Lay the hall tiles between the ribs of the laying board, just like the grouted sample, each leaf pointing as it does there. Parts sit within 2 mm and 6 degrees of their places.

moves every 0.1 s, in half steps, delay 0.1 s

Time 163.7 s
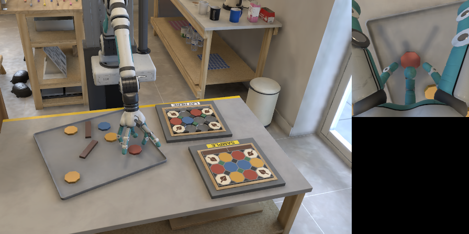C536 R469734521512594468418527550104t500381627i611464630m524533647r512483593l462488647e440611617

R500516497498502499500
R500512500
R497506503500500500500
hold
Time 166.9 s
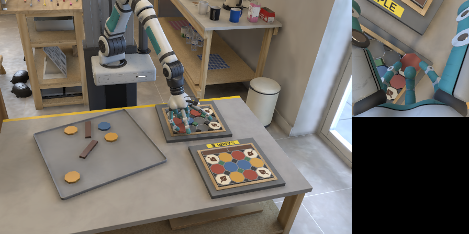C536 R526726551525594477404527507098t500381627i611464630m518526649r512483593l470493649e457610630

R582504548501480498500
R564506536500486497500
R540506524500490497500
R520504513501494498500
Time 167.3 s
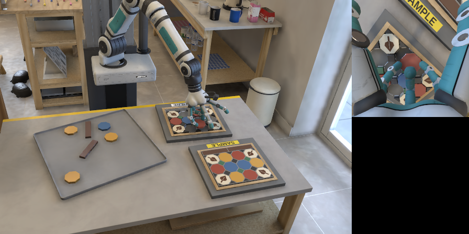C536 R542728560528594480404527495098t500381627i611464630m518526649r512483593l470493649e463612631

R506504505
R500506503
hold
R497498500
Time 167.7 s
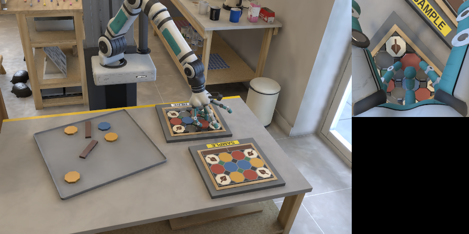C536 R545730562528594481404528492098t500381627i611464630m518526649r512483593l470493649e464613630

hold
hold
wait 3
R498500499498502496500
R500504497495506493500
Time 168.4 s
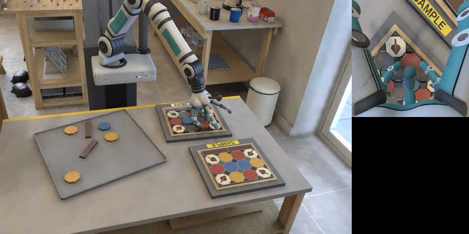C536 R545730562529594481404528493098t500381627i611464630m518526649r512483593l470493649e464613630

R498508499
R499510502
R499508502
R499504502
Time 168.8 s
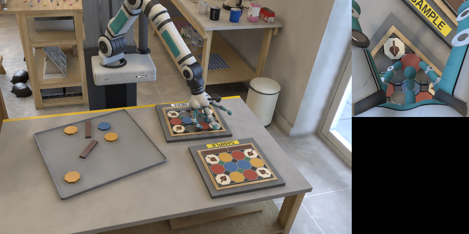C536 R546732561531593479405530494098t500381627i611464630m518526649r512483593l470493649e465613630

hold
hold
hold
Rm506508500l491497500
Rl492497499
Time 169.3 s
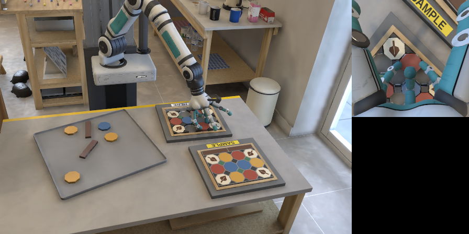C536 R546733561531593479405530494098t500381627i611464630m518526649r512483593l470493649e465613630

Rl493497499
Rm505505499l492496499
Rm501501499l497497499
Rm500500498
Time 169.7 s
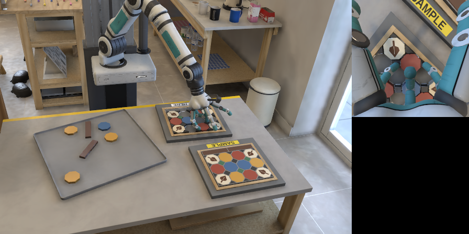C536 R546733561531593479405530494104t500381627i611464630m524533649r512483593l462489648e465613630

Rl500499499
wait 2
R497486500
R493474499
R476478488501504498500
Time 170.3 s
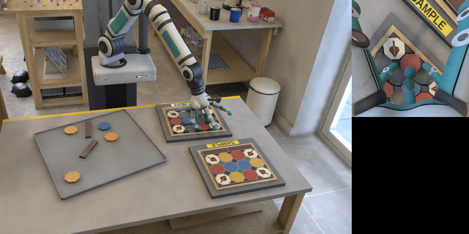C536 R546732561531593479405530494104t500381627i611464630m524533647r512483593l461488647e465613630

R453490472501508498500
R425494453498514499500
R404496441498518499500
R394498438500520500500
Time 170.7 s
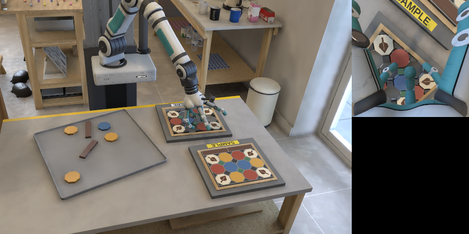C536 R536729555530592477405531500104t500381627i611464630m524533647r512483593l461488647e460611629

R392496433499520502500
R392496433497522500500
R392498433498522499500
R392498433500522500500
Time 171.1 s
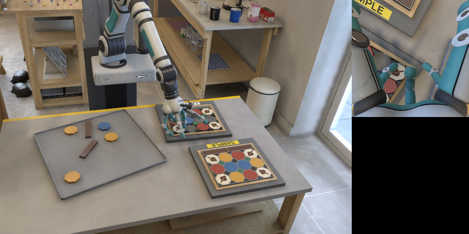C536 R512728540526592472406532515104t500381627i611464630m524533647r512483593l461488647e451609626

R392498433499522502500
R393500435499520502500
R393500435499520502500
R392498433497520500500
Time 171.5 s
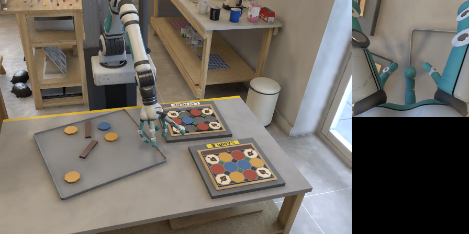C536 R485729523521592468411532532104t500381627i611464630m524533647r512483593l461488647e442611619

R392496433497520500500
R392498433500520500500
R393498435500518500500
R392498433497518500500
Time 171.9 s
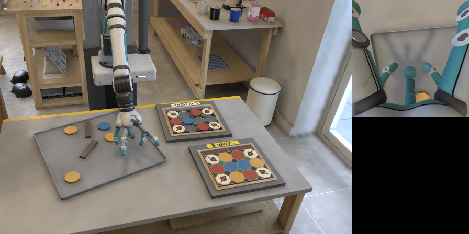C536 R461729507517592465417532545104t500381627i611464630m524533647r512483593l461488647e435614612

R392498433497518500500
R393498435499516502500
R393500435499516502500
R397502437497514500500
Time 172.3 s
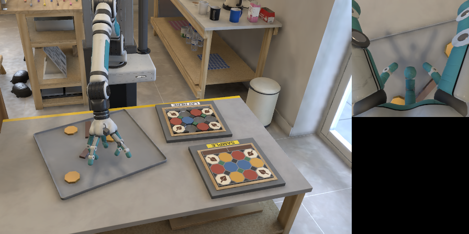C536 R437729492512592462423532555104t500381627i611464630m524533647r512483593l461488647e427621603

R401504441497514500500
R419512450499510502500
R438520463499508502500
R460520476
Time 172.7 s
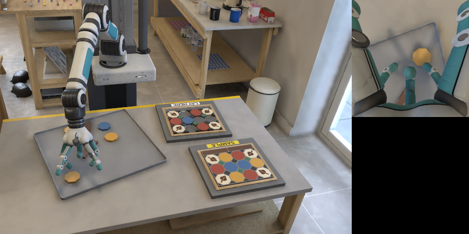C536 R419730481509592461428533561104t500381627i611464630m524533647r512483593l461488647e422628597

R479514488
R491506495497502500500
R497500500
R500498503500500500500
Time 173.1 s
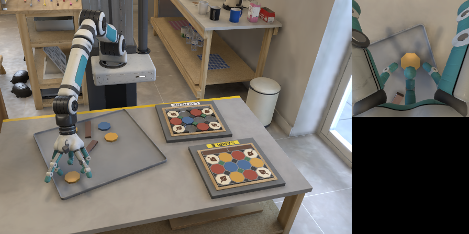C536 R413734477507591460429533562104t500381627i611464630m524533647r512483593l461488647e419632593

hold
hold
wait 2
R502498501
R503498503
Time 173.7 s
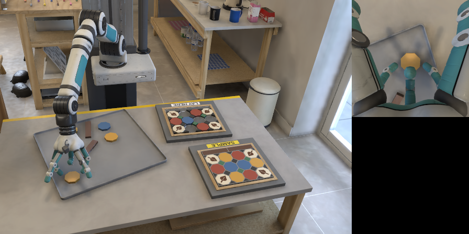C536 R413734477507591460429533563104t500381627i611464630m524533647r512483593l461488647e419632593

hold
hold
hold
R499504502
R499512502
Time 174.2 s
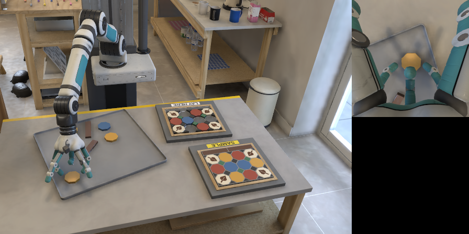C536 R414734477507591460429533562104t500381627i611464630m524533647r512483593l461488647e419632594

R499514502
R499512502
R499506502
hold
